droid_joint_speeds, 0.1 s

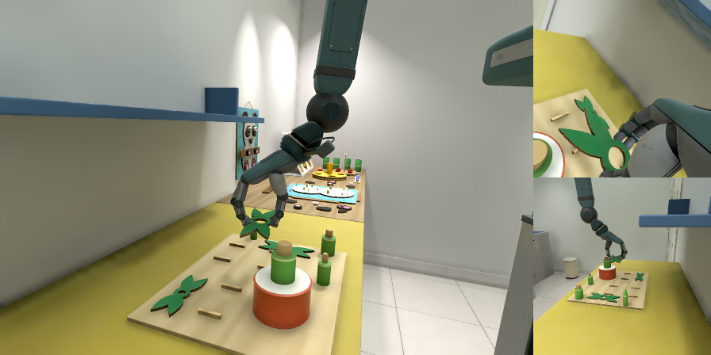R joints 2 67 107 -32 2, 574 -2 142, 1 2 -100, 100 -7 1, 38, tips 15 19 124, 22 72 125, 4 73 125. Torso joints 898. Camera 563 521 324, 0 -98 -19, -100 -1 4

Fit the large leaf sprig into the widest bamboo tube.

[-0.41, -0.22, 0.40, -0.16, -0.01, 0.76, 0.000, 0.000, 0.000, 0.000, 0.000, 0.000, 0.000, 0.000, 0.000, -0.001]
